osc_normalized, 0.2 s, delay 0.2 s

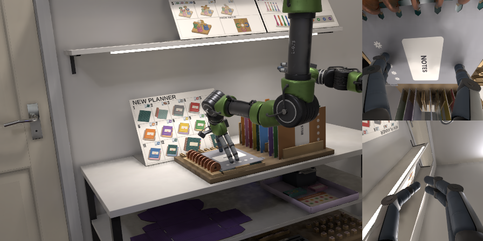R 464 -33 1141, 40 86 31, -92 35 20, 7, tips 0 -13 146, 12 11 147, -12 11 146. L 486 236 834, -7 -25 -97, 98 -22 -2, 126, tips 0 77 145, 12 -74 147, -12 -74 146. Base. Camera -796 1016 1295, 89 -41 -21, -43 -90 -8

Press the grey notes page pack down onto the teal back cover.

[0.092, -0.238, -0.147, -0.173, -0.011, 0.105, 0.89, 0.000, 0.000, 0.000, 0.000, 0.000, 0.000, 0.000, 0.000, 0.000, 0.011, 0.215, 0.164, 0.000, 0.000, 0.000, -1.00, 0.000, -0.007, 0.002, 0.000, -0.014, -0.009, 0.000, 0.000, 0.000, 0.000, 0.000, 0.000]
